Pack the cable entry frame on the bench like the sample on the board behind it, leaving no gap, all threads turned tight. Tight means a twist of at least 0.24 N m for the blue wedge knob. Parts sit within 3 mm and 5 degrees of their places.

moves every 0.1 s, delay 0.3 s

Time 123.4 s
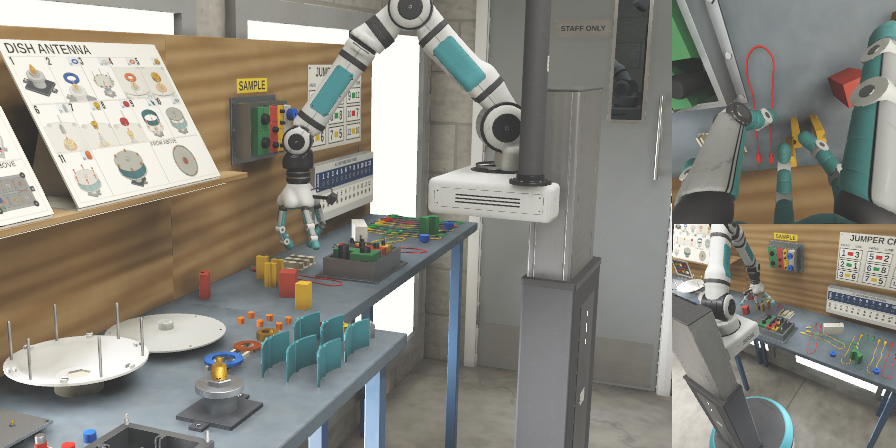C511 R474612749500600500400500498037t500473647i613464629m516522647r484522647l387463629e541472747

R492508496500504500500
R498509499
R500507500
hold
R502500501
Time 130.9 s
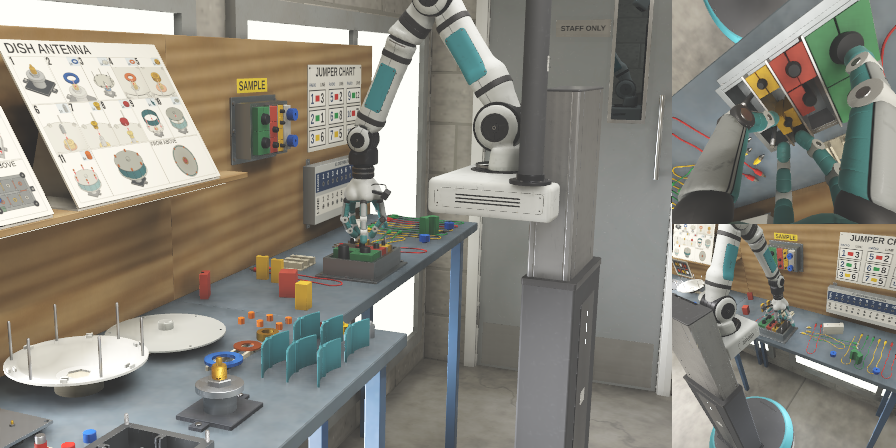C511 R518613794501600503405500532033t500476647i597469640m514519647r484521647l402468641e561463767

R466500473500475499500t500500501m500499500r501499500
R461501469499469499500t500506497i499500500m496495497r503495498l502500501
R460501469498465500500t500499501i501500499m501501501r499501501l499500499
R461501469498463501500t500501499m499500500r500499500
R462501469499462501500t500506498i501500499m497496498r503496498l502501502
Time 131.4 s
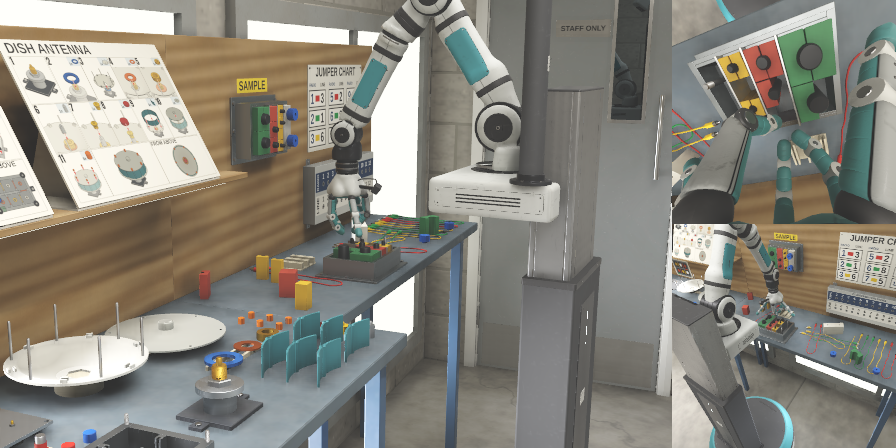C511 R505610783502600503400502501022t500482646i612464630m511515646r488516646l388464630e558462762

R461501469499462501500t500497501i504499496m501502501r500500501l499500499
R461501469499463500500
R461502470499465500500i504499496l498499498
R462502470499469501500r499502501
R467501474499476501500i504498496m501501501
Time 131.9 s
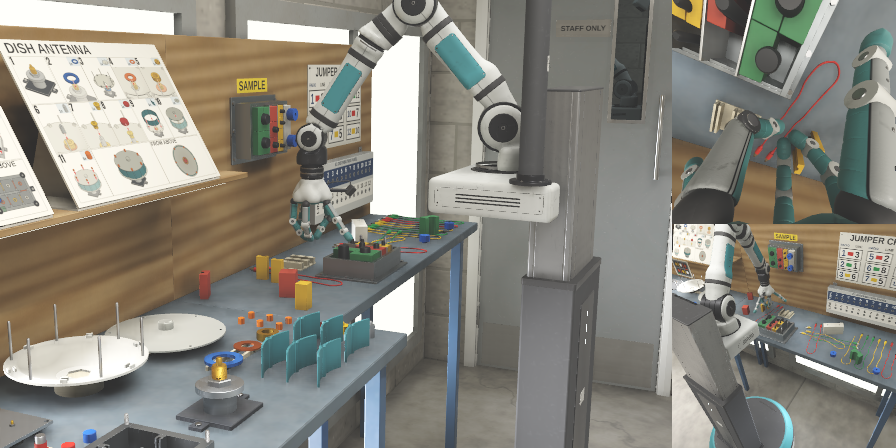C511 R482611766501600501423501436014t500486644i609465633m508512645r490513645l389464631e547469755

R475501480499484501500
R485505488499491501500
R493509494500496501500i502499498
R498509498
R500507500i501500499
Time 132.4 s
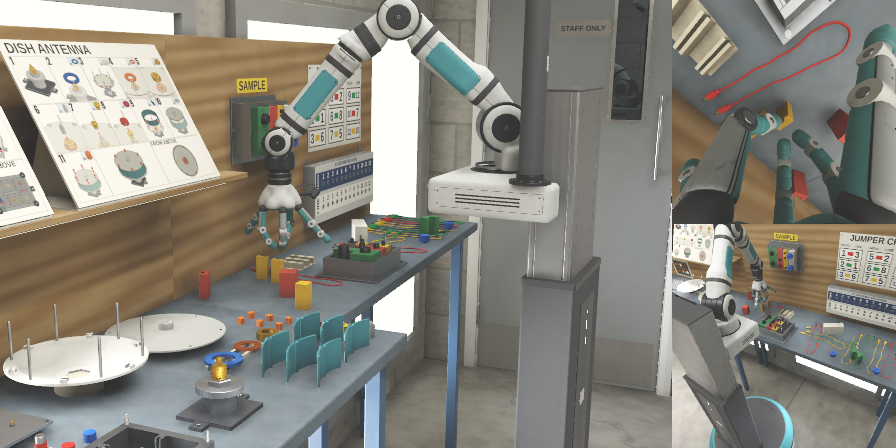C511 R464613752500600500460500408022t500481646i611464630m511515647r489515646l387463629e536477749

R501503501
hold
hold
hold
R501503501499499500500
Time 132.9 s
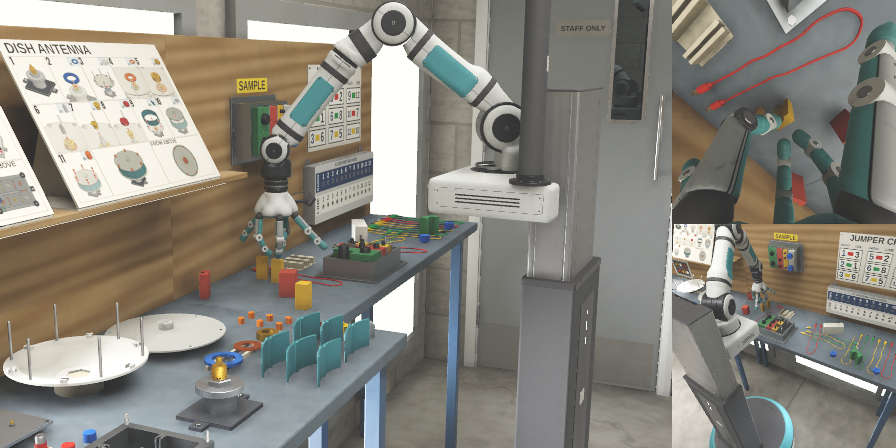C511 R463617751500600500462500407022t500481646i612464630m511515647r489515646l387463629e533480748

R502508501
R502511501
R501511500t500501500m499498499r501499500
R501507500t500504500m497495499r503496500
R502504500m497496500
Rt500504500m497496500r503496500
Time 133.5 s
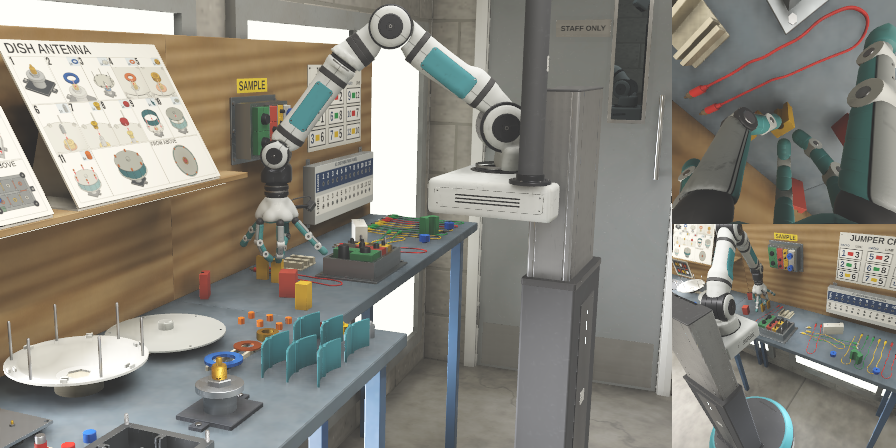C511 R463621751500600500463500407022t500481646i611464631m511515647r489515646l387463629e532482748

Rt500504500m497496500r503496500
Rt500504500
Rt500502499i501500499m499498499r501498499l501500501
Rt500503497i498501501m498497497r502497497l503501503
R501498500i496501503l505502505
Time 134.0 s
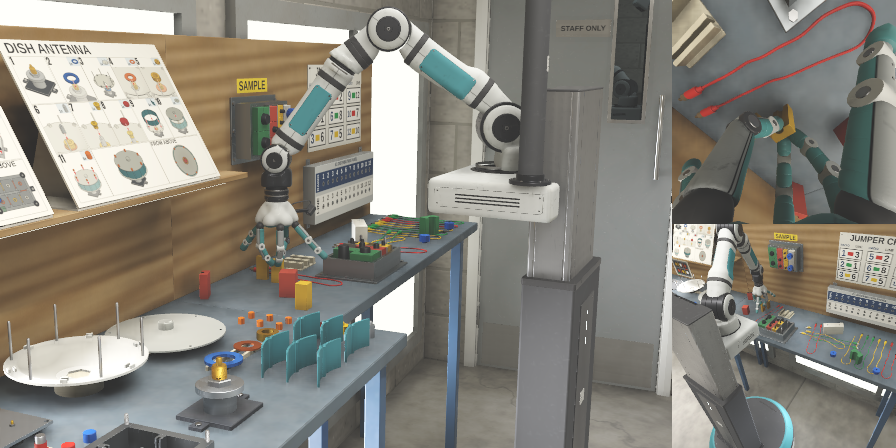C511 R463623751500600500463500407012t500485647i611464631m508511647r492511647l387463629e531483748

R501489500t500506498i496501503m497495498r503496498l506502505
R501478501t500506498i498501502m497496499l506502505
R501467501m497496498l506502505
R501461501i501500499l506502505
R503462501l506502504
R505468503
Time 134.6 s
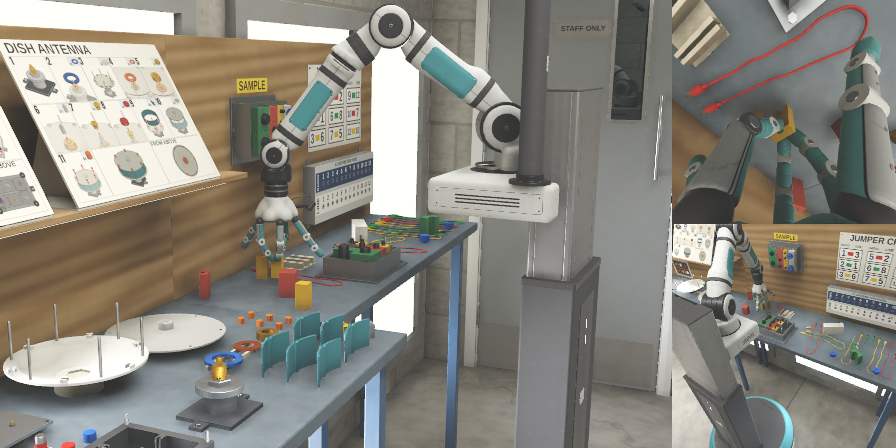C511 R463619751500600500463500407010t500486647i603466638m507510647r493510647l393465634e533481748

R512477510i498500501l502500501
R519486517i496501502l502501501
R528494525
R535498531i496501503
R539499534501501500500
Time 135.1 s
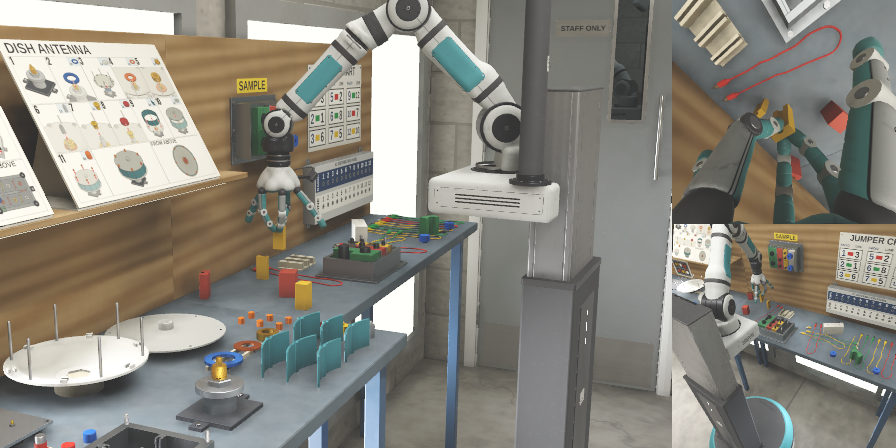C511 R465601753500600500463500407009t500487647i604467637m507510647r493510647l401468640e543471749

R539499535
R539499534500501499500
R539499534500502499500i501500499
R539499534
R539499534
